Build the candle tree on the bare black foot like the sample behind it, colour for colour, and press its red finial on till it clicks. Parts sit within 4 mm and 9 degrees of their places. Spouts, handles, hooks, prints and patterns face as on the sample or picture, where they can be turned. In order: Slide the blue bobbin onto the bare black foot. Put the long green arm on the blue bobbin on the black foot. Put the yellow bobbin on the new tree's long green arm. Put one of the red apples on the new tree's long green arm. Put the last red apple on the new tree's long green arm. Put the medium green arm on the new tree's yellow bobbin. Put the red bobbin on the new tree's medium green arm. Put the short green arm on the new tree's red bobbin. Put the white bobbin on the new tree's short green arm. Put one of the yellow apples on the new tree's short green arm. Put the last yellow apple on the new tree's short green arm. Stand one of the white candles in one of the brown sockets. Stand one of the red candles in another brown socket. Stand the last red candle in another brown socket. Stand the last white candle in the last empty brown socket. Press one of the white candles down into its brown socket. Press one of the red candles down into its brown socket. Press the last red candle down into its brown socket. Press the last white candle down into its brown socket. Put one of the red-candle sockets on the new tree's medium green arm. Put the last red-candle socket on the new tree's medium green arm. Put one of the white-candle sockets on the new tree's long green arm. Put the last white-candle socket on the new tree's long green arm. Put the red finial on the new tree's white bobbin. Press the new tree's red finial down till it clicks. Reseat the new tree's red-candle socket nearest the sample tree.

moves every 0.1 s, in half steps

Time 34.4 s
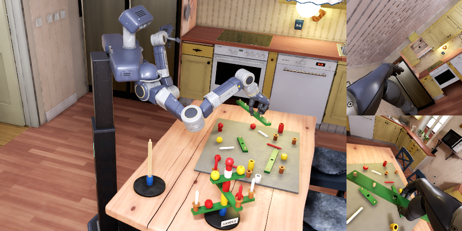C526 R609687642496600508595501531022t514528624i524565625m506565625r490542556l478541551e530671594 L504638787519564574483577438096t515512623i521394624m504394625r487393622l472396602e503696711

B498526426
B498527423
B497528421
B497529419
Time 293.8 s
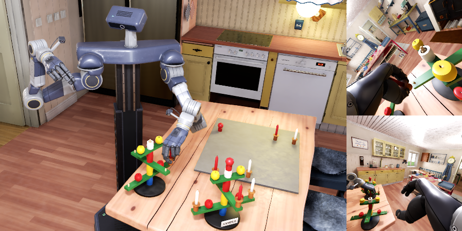C526 R401640607565574482524458413046t515516625i523577626m506578626r490540566l479539559e337686657 L510709570502599485563510577010t514466623i523441625m506441625r490457556l478458551e540708655

L505498504
hold
hold
hold
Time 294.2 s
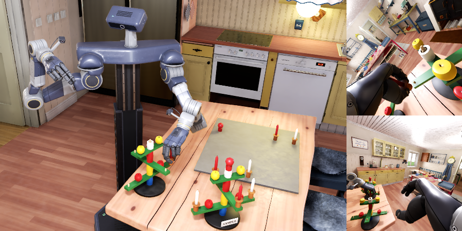C526 R401640607565574482524458413046t515516625i523577626m506578626r490540566l479539559e337686657 L510709570502599485563510577010t514466623i523441625m506441625r490457556l478458551e540708655

L487504498
L475510494499500498500
L477514493
L484514496499500498500t504475490i497515494m499513494
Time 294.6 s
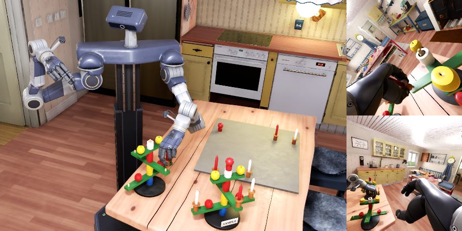C526 R401640607565574482524458413046t515516625i523577626m506578626r490540566l479539559e337686657 L506711569503599485563510577010t514466623i523441625m506441625r490457556l478458551e538709654

L493508500
hold
hold
L502500503498500501500
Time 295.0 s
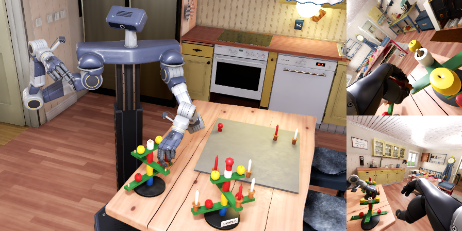C526 R401640607565574482525458413046t515516625i523577626m506578626r490540566l479539559e337686657 L505712569503599485563510577010t515466623i523441625m505442625r490457556l478458551e538709654

hold
L501502502498500501500
L499506503
L502508503
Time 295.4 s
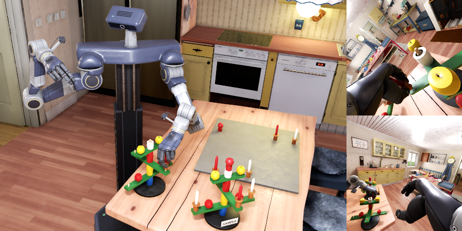C526 R401640607565574482525458413046t515516625i523577626m506578626r490540566l479539559e337686657 L505713569503599484563511577010t515466623i523441625m505442625r490457556l478458551e537710655

L502506503
L504506502502500503500
L504508502503500505500
L505508501505500504500
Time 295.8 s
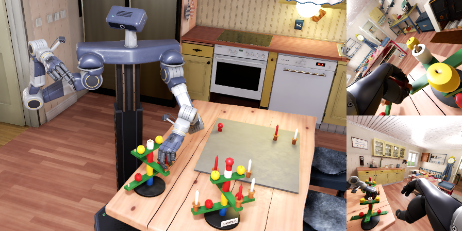C526 R401640607565574482525458413046t515516625i523577626m506578626r490540566l479539559e337686657 L505715568500599486563511577010t515466623i523441625m505442625r490457556l478458551e537711656

L505508501506500506500
L504508502504500507500
L504512502503500505500
L504516502505500504500
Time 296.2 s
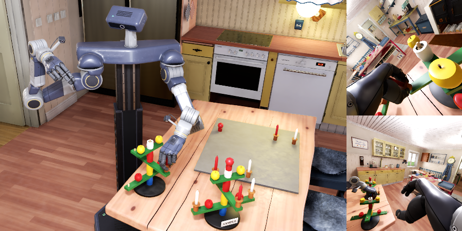C526 R401640607565574482524458413046t515516625i523577626m506578626r490540566l479539559e337686657 L506717568496599489562511578010t515466623i523441625m505442625r490457556l478458551e537711655

L504518502505500504500
L502522503
L502524503e502506508
L502520503503500501500
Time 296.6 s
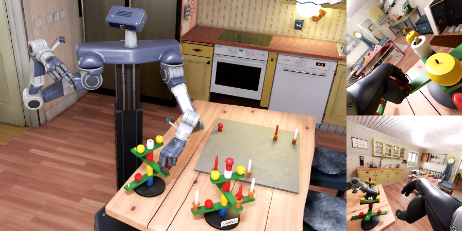C526 R401640608565574482524458413046t515516625i523577626m506578626r490540566l479539559e337686657 L506719568495599490562511578010t514466623i523441625m505442625r490457556l478458551e537712656

hold
hold
hold
L501510506
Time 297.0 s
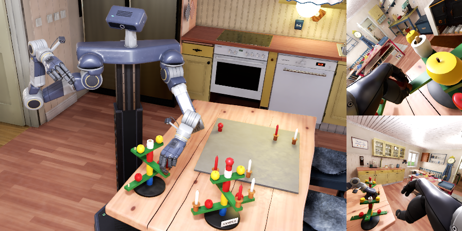C526 R401640607565574482524458413046t515516625i523577626m506578626r490540566l479539559e337686657 L506720568494599491562511578010t514466623i523441625m505442625r490457556l478458551e537711656

hold
hold
hold
hold
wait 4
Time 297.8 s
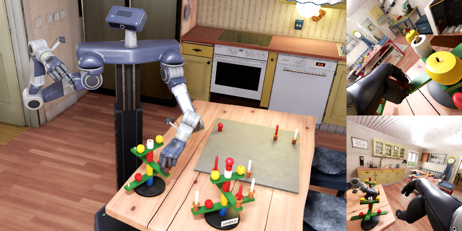C526 R401640607565574482524458413046t515516625i523577626m506578626r490540566l479539559e337686657 L506720568494599491562511578010t514466623i523441625m505442625r490457556l478458551e537712656

hold
hold
hold
hold
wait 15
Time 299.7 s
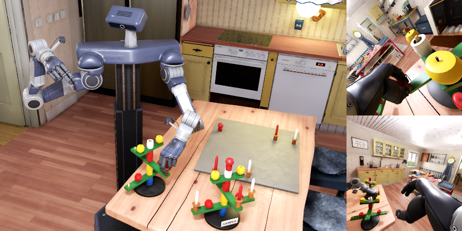C526 R401640607565574482524458413046t515516625i523577626m506578626r490540566l479539559e337686657 L506720569494599491562511578010t514466623i523441625m505442625r490457556l478458551e537712656

L499502503498500497500
L499498503495498491500t503476490i498516493m501513493
L499494505494498490500
L499492505495500491500
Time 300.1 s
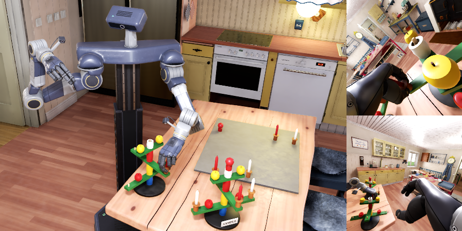C526 R401640607565574482525458413046t515516625i523577626m506578626r490540566l479539559e337686657 L506719568500599488562510578010t514467623i524442624m507442625r490457556l478458551e537712657

L499490505495500491500
L499488505494500490500
L498488504494500490500
L498488504495500491500
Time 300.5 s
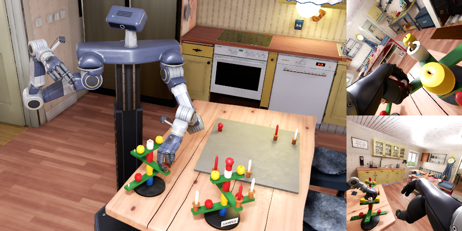C526 R401640607565574482524458413046t515516625i523577626m506578626r490540566l479539559e337686657 L505716569507598483563509578010t514467623i524442624m507442625r490457556l478458551e538712656

hold
hold
Lt504475490i496514494
hold
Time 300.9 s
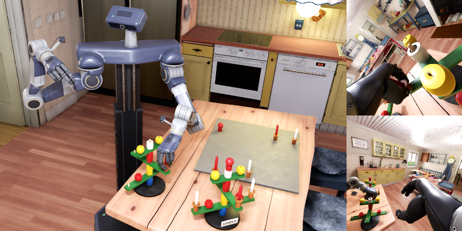C526 R401640607565574482525458413046t515516625i523577626m506578626r490540566l479539559e337686657 L505716569508598483563508577011t514467623i523442624m507442625r490457556l478458551e538712656

Lt503481493i498511496m499510495
Lt501493499i500504499m500503499
Lt500501500i501500500m500499500
Lt500502500i500498500m500498500
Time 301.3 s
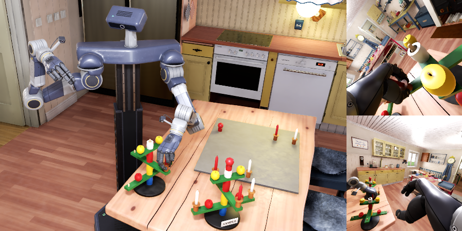C526 R401640607565574482525458413046t515516625i523577626m506578626r490540566l479539559e337686657 L505716569508598483563508577013t514469624i524441625m507441625r490457556l478458551e538712656

Lt500502500i500497500m500497500
Lt500503500i500496500m500496500
Lt500511500i500488500m500486499r500502504l501502503
Lt501509501m500488500r500501503l501503504
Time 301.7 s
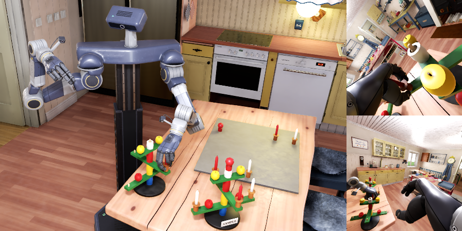C526 R401640607565574482524458413046t515516625i523577626m506578626r490540566l479539559e337686657 L505716569508598483563508577030t514476624i525432625m507431625r490458558l478459553e538712656

Li499492501m500492500r500502507l500501503
Ll500501502
Lm499500500r500500504l500500502
Lr500500502
Lr500500502l500500502
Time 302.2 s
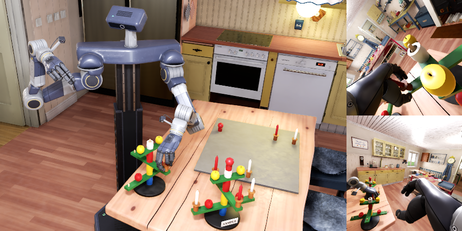C526 R401640607565574482524458413046t515516625i523577626m506578626r490540566l479539559e337686657 L505716569508598483563508577038t515480625i524427626m506426625r490459565l478460557e538712656

hold
Ll500500502
L500496504t500504500i500497500m500497500r500500501
L500478507
L499456510i500497500l501500501
L497438511
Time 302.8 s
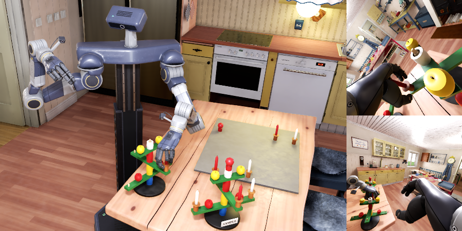C526 R401640607565574482525458413046t515516625i523577626m506578626r490540566l479539559e337686657 L505711570508598483563508577045t515483625i524424626m506423625r490460566l478460559e538710655

L500428512500498500500
L512414512500496500500l500501501
L522402510500494500500
L539402507500492500500
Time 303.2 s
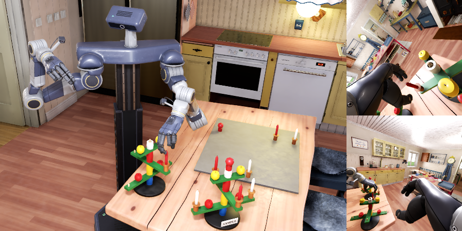C526 R401640607565574482524458413046t515516625i523577626m506578626r490540566l479539559e337686657 L507693571509598483560509579045t515484625i524423626m506423625r490460566l479461560e540700648

L555410506500488500500
L571422506501484502500e529440487
L582432504501482502500e536444497
L592444505502480499500
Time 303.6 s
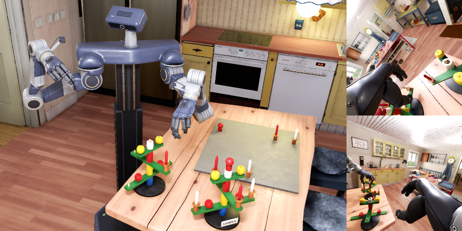C526 R401640607565574482524458413046t515516625i523577626m506578626r490540566l479539559e337686657 L521675572510598485551508586046t515484625i524423626m506423625r490460566l479461560e547687645

L597456506502478499500
L600466507501476502500
L602474510501474502500
L606482513500474500500
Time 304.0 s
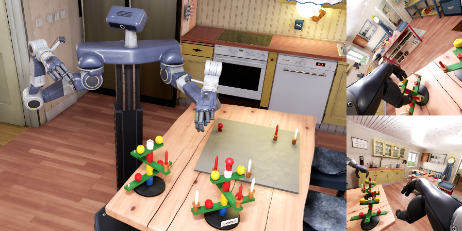C526 R401640607565574482524458413046t515516625i523577626m506578626r490540566l479539559e337686657 L543667573512599488535507594046t515484625i524423626m506423625r490460566l479461560e554679648

L605488515500474500500
L606494520500472500500
L605498523500472500500
L603502526503472501500
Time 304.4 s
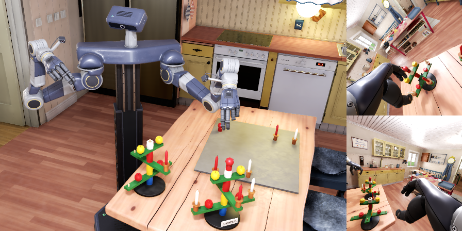C526 R401640607565574482525458413046t515516625i523577626m506578626r490540566l479539559e337686657 L567666576513599491514507599046t515484625i524423626m506423625r490460566l479461560e560676653

L600508530503470501500e529492532
L599512536500470500500
L599514540500470500500
L595518545501470502500
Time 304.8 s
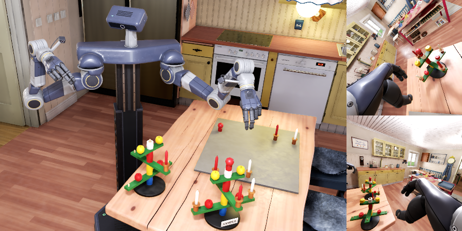C526 R401640607565574482525458413046t515516625i523577626m506578626r490540566l479539559e337686657 L589668583514599495492506599046t515484625i524423626m506423625r490460566l479461560e566676660

L591522550501470502500
L588526552500470500500
L584528557500468500500
L581530563501468502500
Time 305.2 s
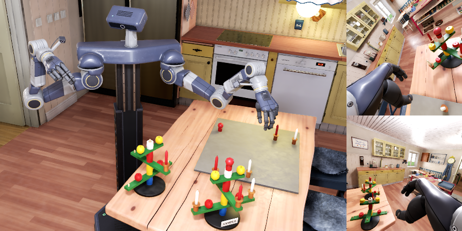C526 R401640607565574482525458413046t515516625i523577626m506578626r490540566l479539559e337686657 L609674594513599499468505595046t515484625i524423626m506423625r490460566l479461560e570679667

L577532568501470502500
L571534571500470500500
L565536573500470500500e513524544
L563536576501472502500
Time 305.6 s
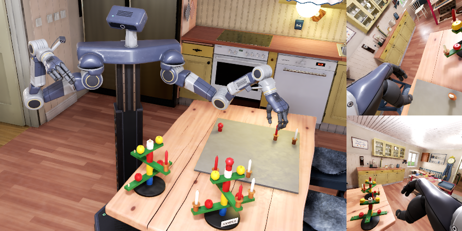C526 R401640607565574482525458413046t515516625i523577626m506578626r490540566l479539559e337686657 L626682610511599502447504585046t515484625i524423626m506423625r490460566l479461560e573684676

L558538580501472502500
L554540582498472501500
L551542584498472501500
L545542585501472502500
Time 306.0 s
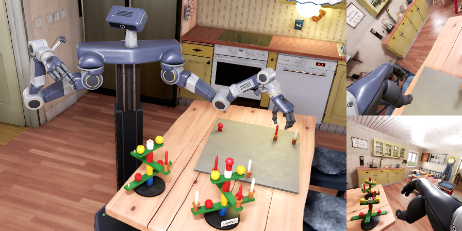C526 R401640607565574482525458413046t515516625i523577626m506578626r490540566l479539559e337686657 L639691627509600504430503571046t515484625i524423626m506423625r490460566l479461560e574690686

L541542587501474502500
L538544589500474500500
L534546590500474500500
L530546592501474502500
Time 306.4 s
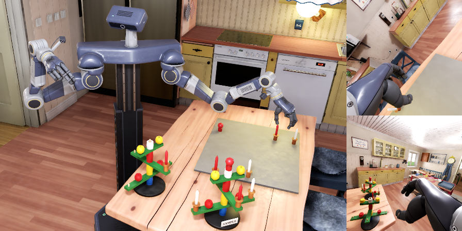C526 R401640607565574482525458413046t515516625i523577626m506578626r490540566l479539559e337686657 L648701647507600506417503555046t515484625i524423626m506423625r490460566l479461560e573697694

L527546591501476502500
L525548590498478501500e487528543
L521548592498478501500
L518550592500478500500
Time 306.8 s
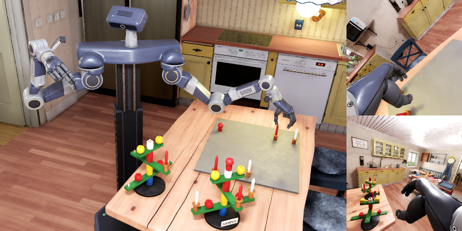C526 R401640607565574482525458413046t515516625i523577626m506578626r490540566l479539559e337686657 L654712667504600506408502539046t515484625i524423626m506423625r490460566l479461560e570704703

L516552591500478500500
L512556589500478500500
L512558584500480500500
L508562579500484500500
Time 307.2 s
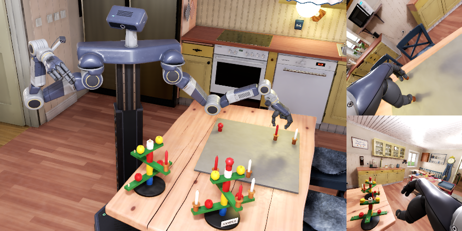C526 R401640607565574482525458413046t515516625i523577626m506578626r490540566l479539559e337686657 L657725686503600507403501524046t515484625i524423626m506423625r490460566l479461560e565710710

L508562570500486500500
L504554549500490500500
L501540525500494500500
L499522510
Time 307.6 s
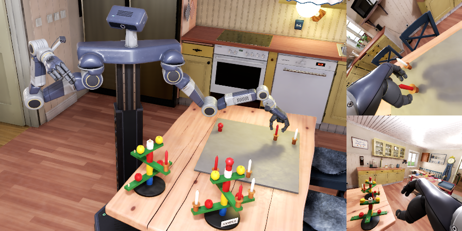C526 R402640608565574482525458413046t515516625i523577626m506578626r490540566l479539559e337686656 L659737697502600507401501516046t515484625i524423626m506423625r490460566l479461560e561714712

hold
hold
hold
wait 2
L498498501
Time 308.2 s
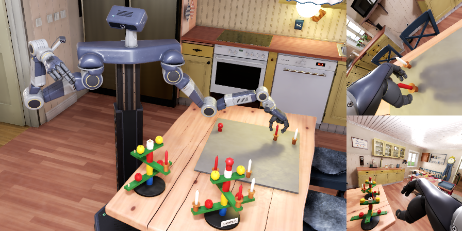C526 R401640608565574482525458413046t515516625i523577626m506578626r490540566l479539559e337686656 L659738697502600507401501516046t515484625i524423626m506423625r490460566l479461560e561714712

L496498500
hold
hold
hold
L499512503
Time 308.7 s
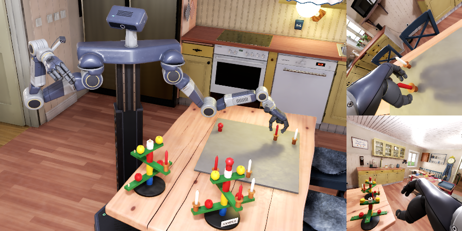C526 R401640607565574482525458413046t515516625i523577626m506578626r490540566l479539559e337686656 L658738697502600507401501516046t515484625i524423626m506423625r490460566l479461560e561715712

L498528501
L498536501
L498536504
L498530504
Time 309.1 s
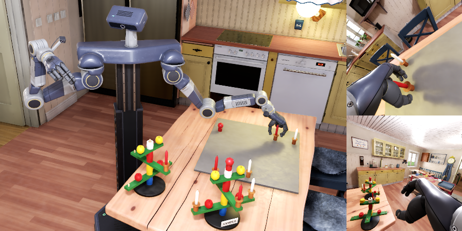C526 R401640607565574482525458413046t515516625i523577626m506578626r490540566l479539559e337686656 L658745697502600507401501516046t515484625i524423626m506423625r490460566l479461560e559717712

L499522503
L499512503
hold
hold
Lt500495500i500505500m500504500
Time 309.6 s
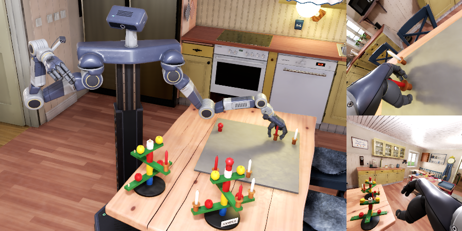C526 R401640607565574482525458413046t515516625i523577626m506578626r490540566l479539559e337686656 L658748698502600507401501516046t515484625i524423626m506423625r490460566l479461560e558717712

Lt500487500i500513500m500512500
Li500513500m500512500
Lt500488500i500513500m500512500
Lt500495500i500507500m500505500
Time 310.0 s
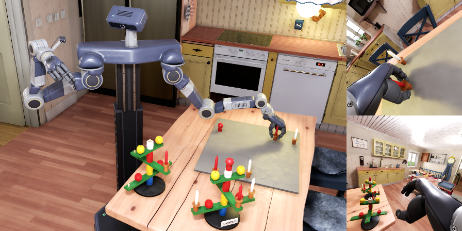C526 R401640607565574482525458413046t515516625i523577626m506578626r490540566l479539559e337686656 L658748697502600507401501516019t515471625i524437626m506436625r490460566l479461560e558717712

Lt500496500i500505500m500505500
Lt501494498i499504498m500503498
Lt502482493i498509496m500508496r500500497l501499498
Lt503473489i498513495m499512494
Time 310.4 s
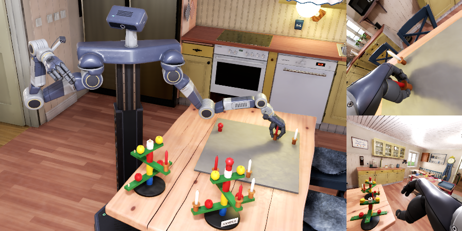C526 R401640607565574482525458413046t515516625i523577626m506578626r490540566l479539559e337686656 L658748698502600507401501516013t515468624i524441625m506439625r490460566l479461559e558717712

Lt503472488i498514494m499513494r500500497l501500497
Li497515495r500500497l500500497
Lm500514494r500500497
Li497514495r500500497l500500498
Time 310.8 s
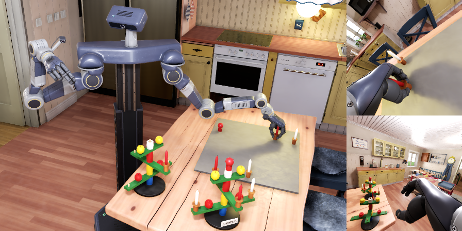C526 R401640607565574482525458413046t515516625i523577626m506578626r490540566l479539559e337686656 L658748698502600507401501516010t515465623i524442625m505439625r490460562l479461556e558717712

L497496499r500500497l501499498
L493478497500502500500t503476490m500513494l501499498e502498508
L487462489500506500500t503478491i497512495m500512494r500499497l500499498
L461466467500514500500t503479492m500511494l500500498
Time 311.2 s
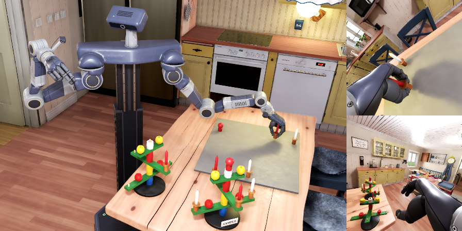C526 R402640607565574482525458413046t515516625i523577626m506578626r490540566l479539559e337686656 L657744696502600507402501518010t515466623i525442625m505440625r491459558l479460553e558717713

L437478442500524500500t503480493i497511496m501511495l500499498
L423484432500528500500t503481493i497510496r499499499
L420484430499530498500t503480492l500499499
L418486431499530498500m500510495r499499499
